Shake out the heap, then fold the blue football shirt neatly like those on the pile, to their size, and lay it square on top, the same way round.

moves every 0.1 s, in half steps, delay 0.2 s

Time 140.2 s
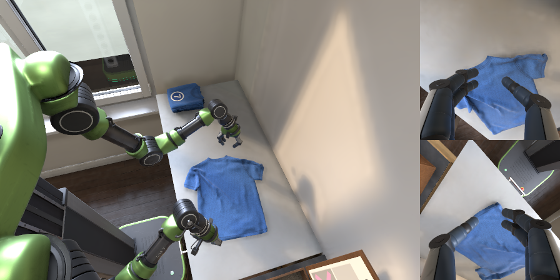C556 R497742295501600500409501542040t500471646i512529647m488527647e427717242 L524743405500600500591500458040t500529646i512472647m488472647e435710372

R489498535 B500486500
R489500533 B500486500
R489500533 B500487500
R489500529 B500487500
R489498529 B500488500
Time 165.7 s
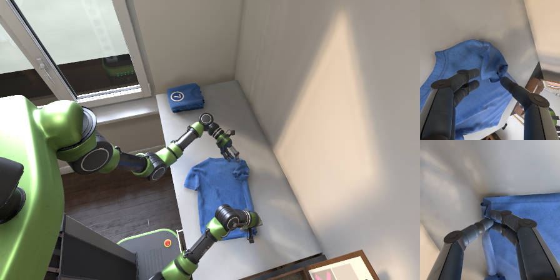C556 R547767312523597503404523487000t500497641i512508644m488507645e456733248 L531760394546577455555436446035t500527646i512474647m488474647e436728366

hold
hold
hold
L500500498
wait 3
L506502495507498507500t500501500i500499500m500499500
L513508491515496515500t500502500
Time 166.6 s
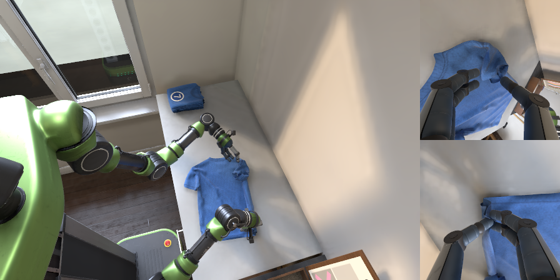C556 R547767312523597503404523487000t500497641i512508644m488507645e456733248 L531761394545577455555436446036t500527646i512474647m488474647e437728366

L519512488520496520500m500499500
L519514488522494522500t500502500i500498500m500498500
L519514488522494522500
L519514488522494522500m500498500
L519514488522494522500
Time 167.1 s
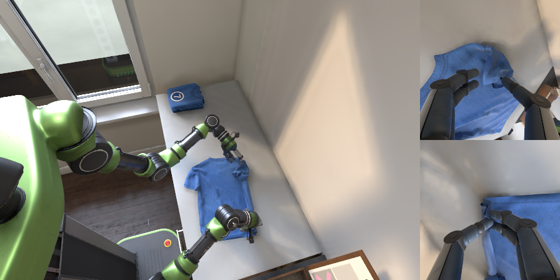C556 R547767312523597503404523487000t500497641i512508644m488507645e456733248 L534764393537586465563450441039t500529646i512473647m488473647e438728364

L517514489520494522500
L515514489515496515500
L513516489
L511518489
L509518489
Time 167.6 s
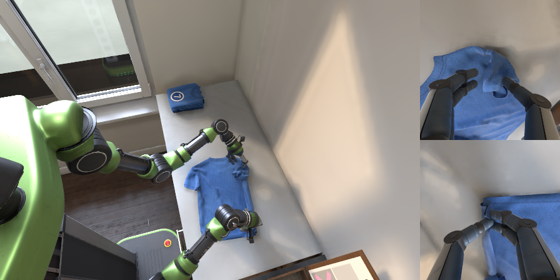C556 R547767312523597503404523487000t500497641i512508644m488507645e456733248 L538768391524595479572468438041t500530646i512472647m488471647e443727362

L509516489
L507514491
L505510492
L503508494
hold
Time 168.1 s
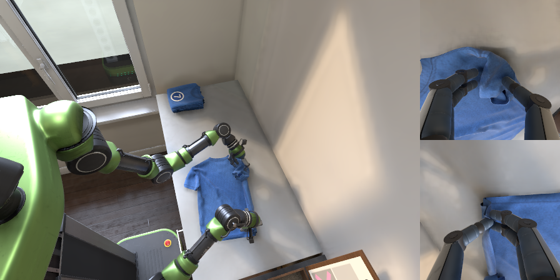C556 R547767312523597503404523487000t500497641i512508644m488507645e456733248 L540772389524595480572469438041t500530646i512472647m488471647e444727361

hold
hold
L500500496505500506500t500498499i500502499m500501499
L500502496513500513500t500497500i500503500m500504500
L503504494516500519500t500493498i500505499m500505499
L503504494516500519500t500487497i500510498m500510498
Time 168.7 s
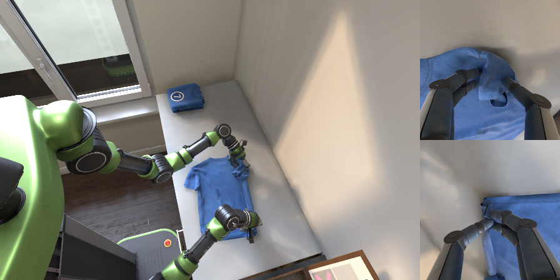C556 R547767312523597503404523487000t500497641i512508644m488507645e456733248 L541773389522596481572471437039t500529645i512473647m488472647e445726361

L503504494511500513500t500480493i500516495m500515495
L500502496507500507500t500481493i500516495m500516495
Lt500487495i500512497m500512497
Lt500496500i500505500m500506500
L500500498t500501503m500501502
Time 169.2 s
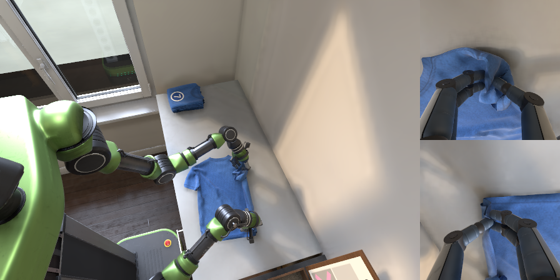C556 R547767312523597503404523487000t500497641i512508644m488507645e456733248 L541774389512599490575484435005t500509640i512488643m488487643e447725360

Lt500503503i500500502m500499502
Lt500503503i500499502
L500500496500500502500m500499501
hold
Lt500499500i500501500m500501500
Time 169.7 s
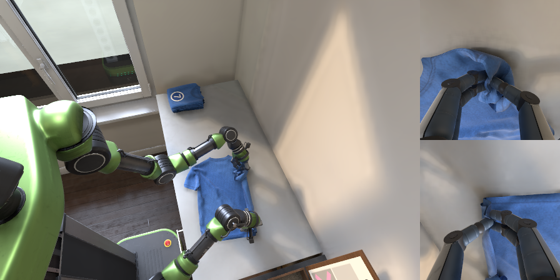C556 R547767312523597503404523487000t500497641i512508644m488507645e456733248 L541774388512599490575485435001t500508642i512491644m488490644e448725360

L498500498502500500500t500495498i500504499m500504499
L500500498t500492497i500507498m500507498
L500500496t500487494i500511496m500511496
Lt500487494i500511495m500511496
Lt500487493i500512495m500511495
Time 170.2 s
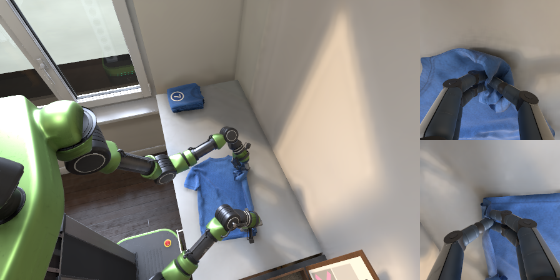C556 R547767312523597503404523487000t500497641i512508644m488507645e456733248 L541775388511599491575486435000t500506642i512493644m488492644e448725360

Lt500487493m500512495
L498500498
hold
Lt500486493
hold
hold
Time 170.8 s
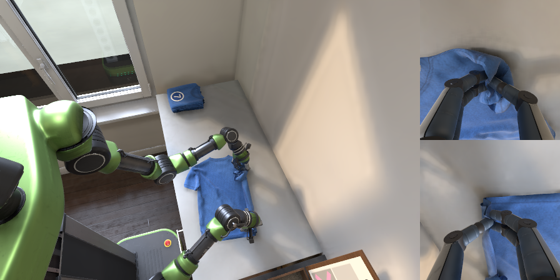C556 R547767312523597503404523487000t500497641i512508644m488507645e456733248 L542775388511599491575486435000t500505642i512494645m488493644e448725360

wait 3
L494482497498502500500
L488466499496504498500
L482452498496506496500
L478450498497508494500
L476454498495508494500
L474460498494508495500
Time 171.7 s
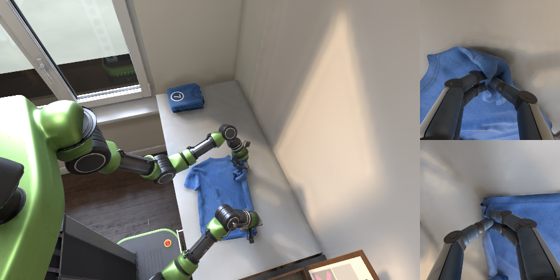C556 R547767312523597503404523487000t500497641i512508644m488507645e456733248 L539769388513599489572483433000t500505642i512494645m488493644e446726360

R496502498500500496500 L466468497492510495500
R492504497501498494500 L458478494493512493500
R488504497501498492500 L448486493491514493500
R486504497503498490500 L444492493493514493500
R486504497503498490500 L444498493491514493500
